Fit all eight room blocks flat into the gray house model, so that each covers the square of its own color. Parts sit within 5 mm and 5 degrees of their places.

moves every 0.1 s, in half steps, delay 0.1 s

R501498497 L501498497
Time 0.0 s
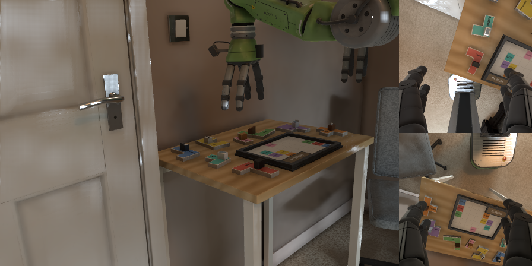C514 R612528511500600500453500412126t518426647i518574647m482574647r482426647e659493457 L527535470500600500547500588126t518574647i518426647m482426647r482574647e576492413

B503499496
B512495484
B524489468
B535484454
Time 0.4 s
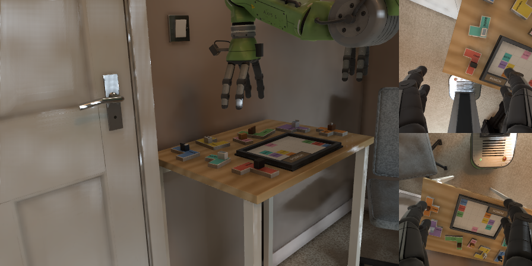C514 R614527513500600500451500413126t518426647i518574647m482574647r482426647e659493458 L527535475500600500550500587126t518574647i518426647m482426647r482574647e574492416

B543480444
B548477437
B549476434
B546477437
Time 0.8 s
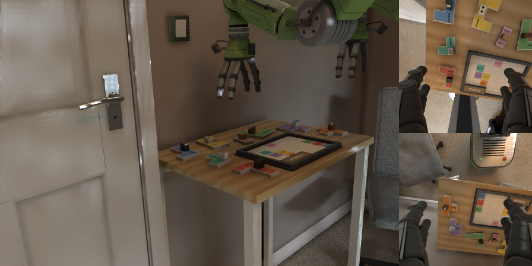C514 R620528536501600500437500422126t518426647i518574647m482574647r482426647e656493471 L528536512500600500563500578126t518574647i518426647m482426647r482574647e567492442

B541480445
B532484456
B522490470
B510496486
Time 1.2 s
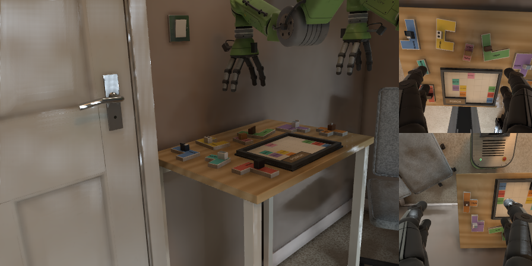C514 R631528555500600499426500432126t518426647i518574647m482574647r482426647e657493485 L537536544500600499574500567126t518574647i518426647m482426647r482574647e563492471

hold
hold
hold
hold
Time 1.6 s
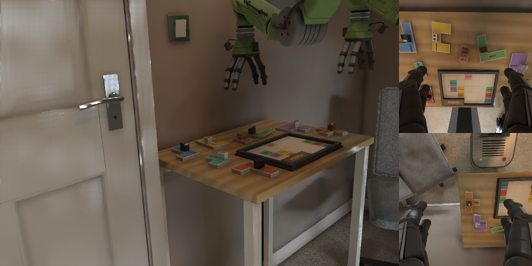C514 R631527554500600500426500433126t518426647i518574647m482574647r482426647e657492487 L537535545500600500575500566126t518574647i518426647m482426647r482574647e563492475

hold
hold
hold
hold
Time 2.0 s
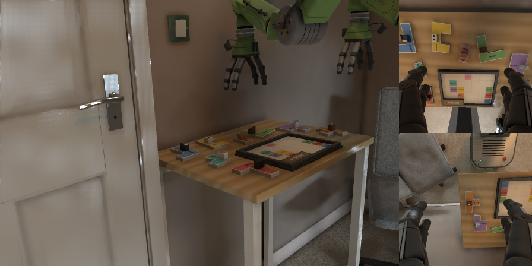C514 R631528555500600500426500433126t518426647i518574647m482574647r482426647e657493488 L537536546500600500575500566126t518574647i518426647m482426647r482574647e563492476

hold
hold
R499506498e499508503 L500506496e499506503
R500520500e499522503 L499520498e499518503
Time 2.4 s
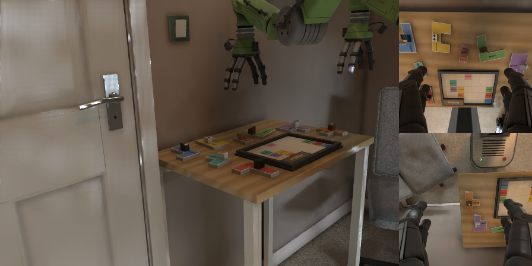C514 R631528555500600500426500433126t518426647i518574647m482574647r482426647e657493488 L537535546500600500575500566126t518574647i518426647m482426647r482574647e563492476

R500536500e499536503 L500536500e498534501
R499548498e500548500 L500548500e500542500
R500554496e500552500 L501552497e500546500
R500550496e500550500 L500548496e500544500
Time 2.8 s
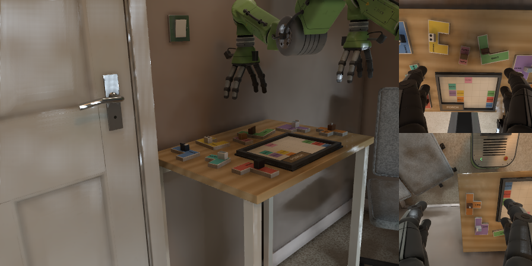C514 R631536555500600500426500433126t518426647i518574647m482574647r482426647e657499488 L537544546500600500575500566126t518574647i518426647m482426647r482574647e563498476

R501542497e499546503 L500544496e498542501
R501538497e499542503 L501540497e499540503
R501540497e499540503 L501540497e499542503
R499542498e499542503 L499540498e499544503
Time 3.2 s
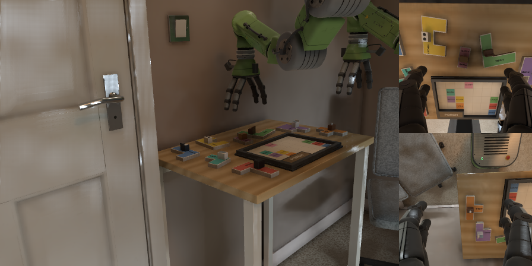C514 R631545555500600500426500433126t518426647i518574647m482574647r482426647e657509488 L537553546500600500575500566126t518574647i518426647m482426647r482574647e563507475

R499544498e499544503 L499542498e498544501
R501536497e499540503 L499536498e499542503
R501522497e499528503 L501524497e499534503
hold
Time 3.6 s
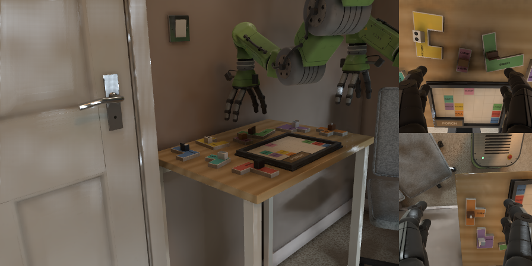C514 R631554555500600500426500433126t518426647i518574647m482574647r482426647e657518488 L537561546500600500575500566126t518574647i518426647m482426647r482574647e563516476

L501498497
hold
hold
hold
R494500502t500504500i500496500m500496500r500504500 L491496482500496500500t500495500i500505500m500505500r500495500
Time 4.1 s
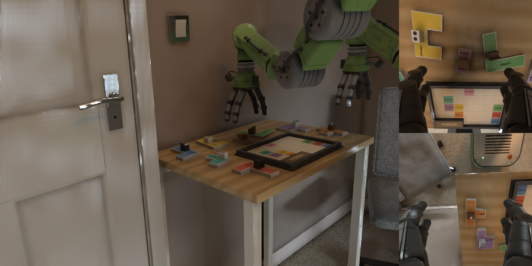C514 R631554555500600500426500433126t518426647i518574647m482574647r482426647e657519488 L537562546500600500575500566126t518574647i518426647m482426647r482574647e563518476

R487502505t500510500i500490500m500490500r500510500 L480494467500492500500t500490500i500510500m500510500r500490500
R477502512t500512500i500489500m500489500r500511500e492496518 L467492446500486500500t500488500i500512500m500512500r500488500e495510487
R471504514t500510500i500489500m500489500r500511500e489494522 L460490432500482500500t500490500i500511500m500511500r500489500e487524462
R470502516t500507500i500489500m500489500r500511500e488494524 L458490429500482500500t500493500i500511500m500511500r500489500e492520475
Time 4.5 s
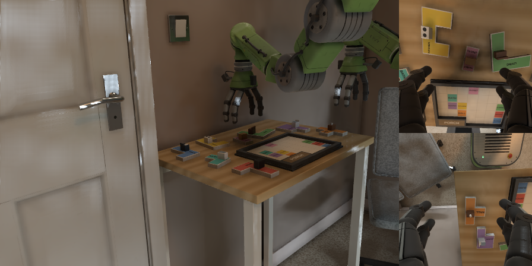C514 R629555557500600500426500433112t518436647i518564647m482564647r482436647e656519490 L533561540500600500571500570112t518564647i518436647m482436647r482564647e562520472

R473504513t500505500i500489500m500489500r500511500e487498522 L460492432500482500500t500495500i500511500m500511500r500489500e487520462
R472500516t500505500i500489500m500489500r500511500 L459490437500482500500t500495500i500511500m500511500r500489500
R471504518t500506500i500489500m500489500r500511500 L455490426500480500500t500494500i500511500m500511500r500489500
R463506521t500507500i500489500m500489500r500511500 L446488410498476501500t500493500i500511500m500511500r500489500
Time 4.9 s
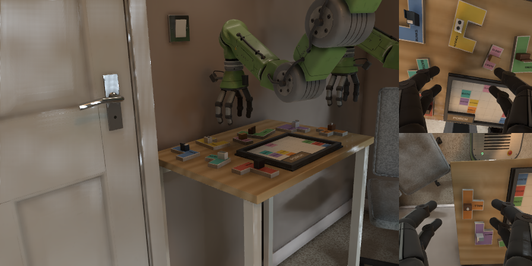C514 R623555560501600500426500433091t518444647i518551647m482551647r482449647e654518495 L525559527500600501561499579090t518556647i518449647m482449647r482551647e560525464

R458506524t500508500i500489500m500489500r500511500 L439484397498474501500t500492500i500512500m500512500r500488500
R455506527t500509500i500490500m500490500r500510500 L434482395500472500500t500491500i500510500m500510500r500490500
R455504527t500509500i500495500m500495500r500505500 L434482395500472500500t500491500i500505500m500505500r500495500
R456504529t500509500i500496500m500496500r500504500 L434484397498472501500t500491500i500503500m500503500r500497500
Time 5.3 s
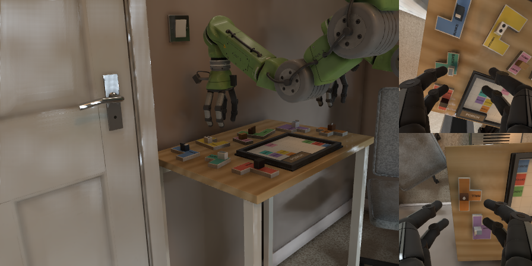C514 R614557566501600499426500433068t518454647i518538647m482538647r482462647e649519502 L513556507500600500546499589067t518546647i518463647m482463647r482537647e558522452

R457506526t500505500i500499500m500499500r500501500 L440484406498474501500t500499500
R457508528501498502500t500509498i500483496m500483496r500517496 L449486417498476501500t500491498i500517496m500517496r500483496
R457508526t500502500i500499500m500499500r500501500 L462488438498482501500t500497500i500501500m500501500r500499500
R457508528t500508498i500492498m500492498r500508498 L473492455498488501500t500496500i500503500m500503500r500497500
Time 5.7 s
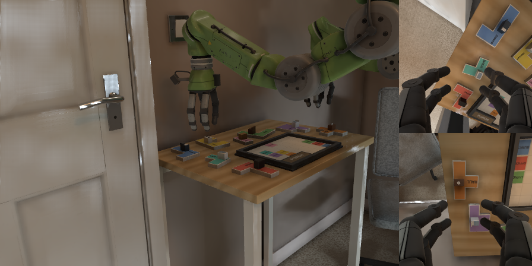C514 R605559572501600499426500433052t518464647i518532646m482532646r482468646e643520510 L500554488500600500529499596053t518538647i518469646m482469646r482531646e556519443

R457512526t500500501i500507501m500507501r500493501 L485494474i500493501m500493501r500507501
R459514525
R460516525 L499498498
R461518527t500499500e476478525 Le510466494
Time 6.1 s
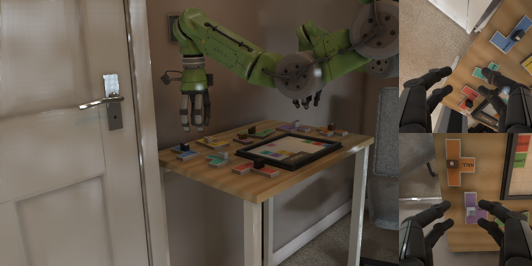C514 R596561578500600499426500433049t518467647i518531646m482531646r482469646e637520516 L496553482500600500523500597050t518534647i518468646m482468646r482532646e555518441

R462522524 L502498499500498500500
R463526521
R473530518
R481532512
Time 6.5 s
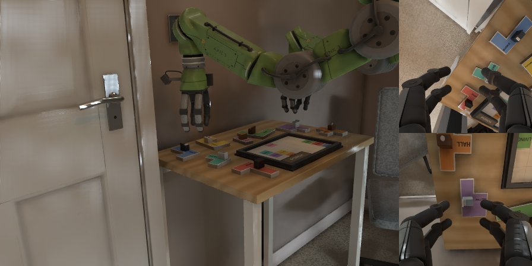C514 R588566583500600499426500433052t518466647i518534646m482534646r482466646e632517522 L496553482500600500523500597051t518534647i518467646m482467646r482533646e555518441

R490526506
R496520502
R502512499
hold
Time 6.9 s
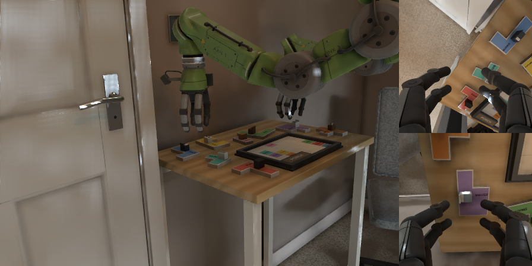C514 R585572585500600500426500433052t518466647i518534646m482534646r482466646e630518523 L496553482500600500523500597051t518534647i518467646m482467646r482533646e555518441

hold
hold
hold
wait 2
R503496497 Le511464491
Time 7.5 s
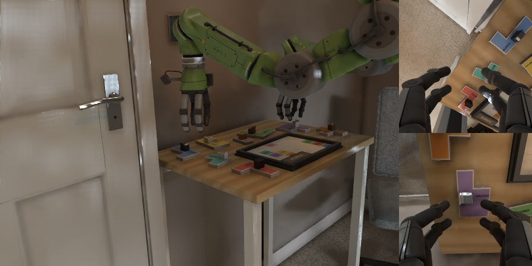C514 R585573585500600500426500433052t518466647i518534646m482534646r482466646e631518523 L496553482500600500523500597051t518534647i518467646m482467646r482533646e555518441

Le511464491
Le511464491
Le511464491
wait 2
R502500499t500501500
R501512497t500506500i500494500m500494500r500506500
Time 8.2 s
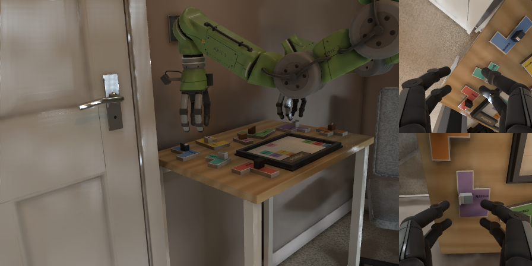C514 R585572585500600500426500433052t518466647i518534646m482534646r482466646e631518523 L496553482500600500523500597051t518534647i518467646m482467646r482533646e555518441

R503524497t500512500i500489500m500489500r500511500
R502528495t500512500i500488500m500488500r500512500
R503526497t500513500i500488500m500488500r500512500
R501520497t500513500i500488500m500488500r500512500
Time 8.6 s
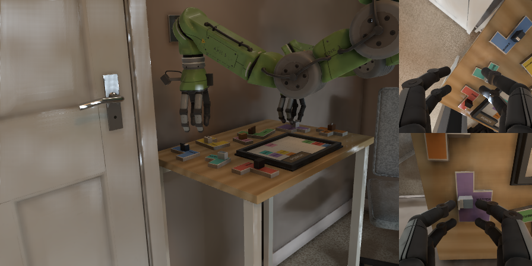C514 R585577584500600500426500433029t518478647i518523646m482523646r482477646e631520523 L496553482500600500523500597051t518534647i518467646m482467646r482533646e555518441

R502514499t500501500i500497500m500497500r500503500
Rt500512493i500480491m500483492r500517492
Rt500525485i500463478m500468480r500532480
Rt500534479i500454468m500461471r500539471
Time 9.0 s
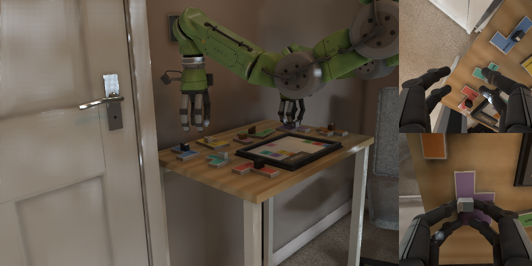C514 R585580584500600500426500433021t518482646i518519646m482508642r482492642e631520522 L496553482500600500523500597051t518534647i518467646m482467646r482533646e555518441

Ri500455470m500470479r500530479
Rt500535480i500454469m500469479r500531479
Rt500534480 L503498497
hold
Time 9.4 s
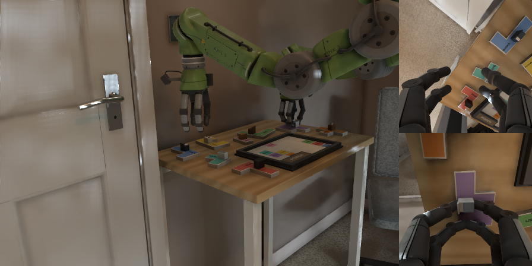C514 R585580584500600500426500433019t518484645i518518646m482505640r482495640e631521522 L496553482500600500523500597051t518534647i518467646m482467646r482533646e555518441

R501496497
R501480497
R501460497502498499500
R495442489502488499500
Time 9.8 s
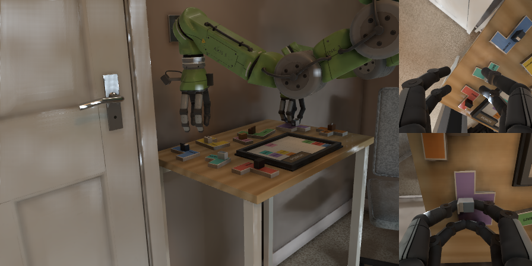C514 R585577584500600500426500433019t518484645i518518646m482505641r482495641e631520522 L496553482500600500523500597051t518534647i518467646m482467646r482533646e556518441

R491436473500474500500
R483448453498452501500
R477470434500434500500
R474490424499424498500
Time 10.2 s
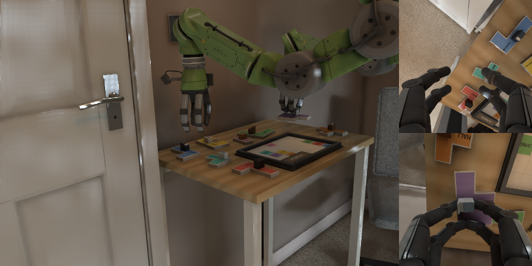C514 R582567578500600500445500417019t518484645i518518646m482505641r482495641e631518520 L496553482500600500523500597051t518534647i518467646m482467646r482533646e556518441

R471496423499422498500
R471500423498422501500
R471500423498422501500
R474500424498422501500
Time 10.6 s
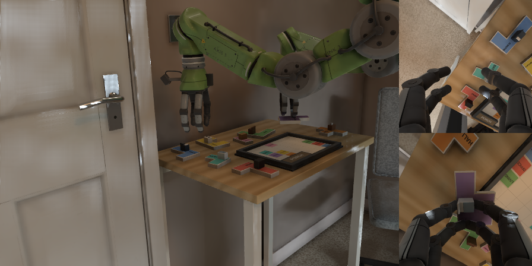C514 R576566562500600501497501400019t518484645i518518646m482505641r482495641e632518511 L496553482500600500523500597051t518534647i518467646m482467646r482533646e556518441

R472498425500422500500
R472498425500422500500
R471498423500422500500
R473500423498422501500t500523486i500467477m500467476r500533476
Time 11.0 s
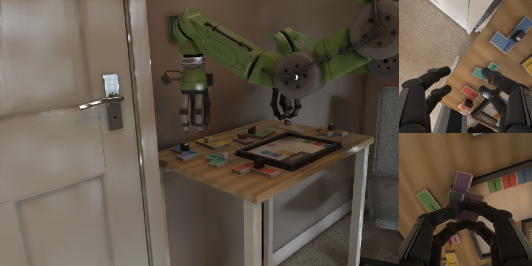C514 R570566547500600501550501414000t518495641i518505640m482505641r482495641e633517505 L496553482500600500523500597051t518534647i518467646m482467646r482533646e555518441

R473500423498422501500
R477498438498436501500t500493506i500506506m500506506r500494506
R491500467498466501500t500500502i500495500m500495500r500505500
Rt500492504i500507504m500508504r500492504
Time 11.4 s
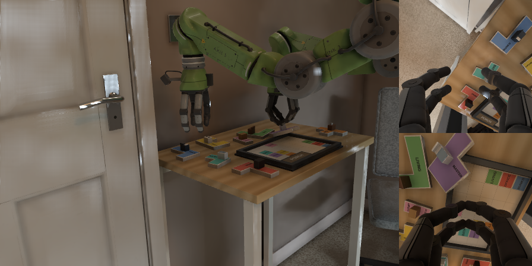C514 R564566533500600500585500448000t518493644i518506644m482507644r482493644e633517500 L496553482500600500523500597051t518534647i518467646m482467646r482533646e555518441

Rt500497501i500505502m500505502r500495502
R503498501500500500500t500496501i500507502m500506502r500494502
R502498506499506498500t500493501i500509501m500508501r500492501
R502498516497516497500t500487501i500513501m500513501r500487501
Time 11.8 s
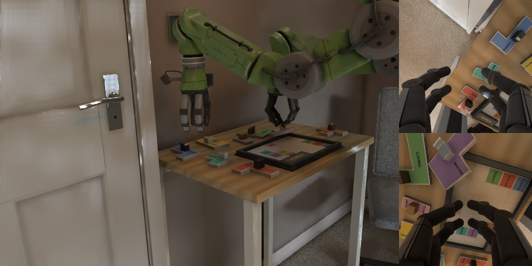C514 R565566533500600500586500449008t518488646i518512646m482512646r482488646e633516499 L496553482500600500523500597051t518534647i518467646m482467646r482533646e555518441

R500498532493530492500t500484500i500517500m500516500r500484500
R501498545491542489500t500484500i500517500m500517500r500483500
R500498558491552484500
R499500567490562480500
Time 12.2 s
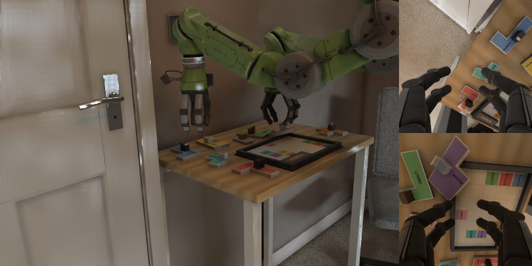C514 R565566540506600494571492430045t518469647i518530647m482530647r482470647e628514504 L496553482500600500523500597051t518534647i518467646m482467646r482533646e555518441

R500500574491566478500
R500502574492568475500
R501504566497560476500
R501508556497550477500
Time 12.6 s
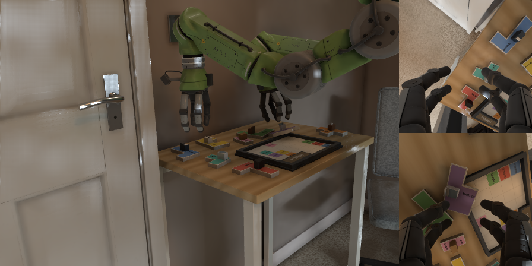C514 R565567554517597482529477407052t518466647i518534646m482534647r482466647e617508517 L496553482500600500523500597051t518534647i518467646m482467646r482533646e556518441

R501512540500536483500
R502516527500524489500
R501512513502512495500
R502506504
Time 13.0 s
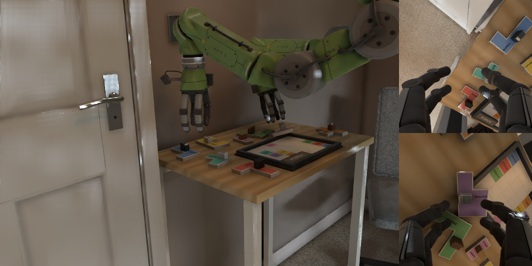C514 R565570562523594476504474404052t518466647i518534646m482534647r482466647e610504527 L496553482500600500523500597051t518534647i518467646m482467646r482533646e556518441

hold
R504498498501500502500
hold
hold
